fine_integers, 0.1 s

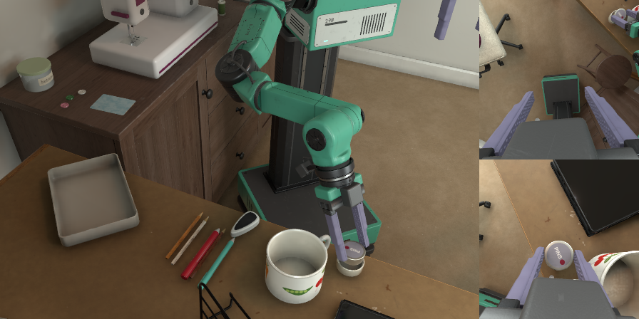R 636 -274 63, 45 12 -88, 26 -97 0, 46. L 475 -17 387, 0 0 -100, 0 -100 0, 80. Camera 1092 -668 774, -70 26 -66, 34 94 0
63644,-27377,6256,-29622,-3942,-7410,4643,47548,-1667,38663,-31393,-11,43,8000

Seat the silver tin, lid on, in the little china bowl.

63691,-27390,5279,-29624,-3938,-7398,3656,47553,-1674,38662,-31404,-12,25,8000
